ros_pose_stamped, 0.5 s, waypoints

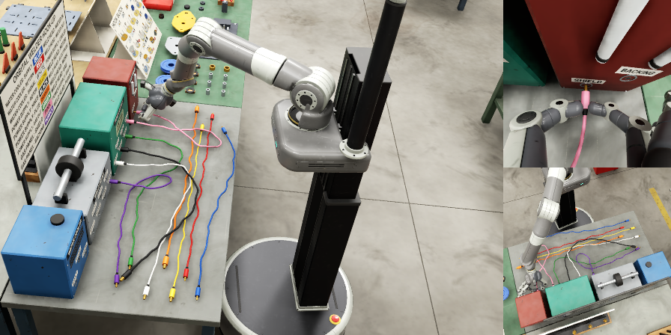R 626 -486 39, 59 -21 -78, -16 -98 14, 7, tips 0 -19 159, 30 127 155, 0 11 161, -30 126 156. Base. Camera 465 1417 1490, -13 -73 -67, -99 8 9
pose: {position: {x: 0.6261, y: -0.4863, z: 0.0388}, orientation: {x: 0.942, y: -0.052, z: 0.318, w: 0.093}}
gripper: {position: 0.0066}
thumb: {thumb_x: 0.0000, thumb_y: -0.0187, thumb_z: 0.1586}
index: {index_x: 0.0303, index_y: 0.1268, index_z: 0.1548}
middle: {middle_x: 0.0000, middle_y: 0.0112, middle_z: 0.1609}
ring: {ring_x: -0.0303, ring_y: 0.1262, ring_z: 0.1556}
base: {forward: 0.0000, left: 0.0000, turn_left: 0.000}

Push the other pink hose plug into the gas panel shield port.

pose: {position: {x: 0.6374, y: -0.4881, z: 0.0392}, orientation: {x: 0.942, y: -0.051, z: 0.317, w: 0.094}}
gripper: {position: 0.0000}
thumb: {thumb_x: 0.0000, thumb_y: -0.0008, thumb_z: 0.1474}
index: {index_x: 0.0303, index_y: 0.1272, index_z: 0.1552}
middle: {middle_x: 0.0000, middle_y: -0.0157, middle_z: 0.1413}
ring: {ring_x: -0.0303, ring_y: 0.1264, ring_z: 0.1556}
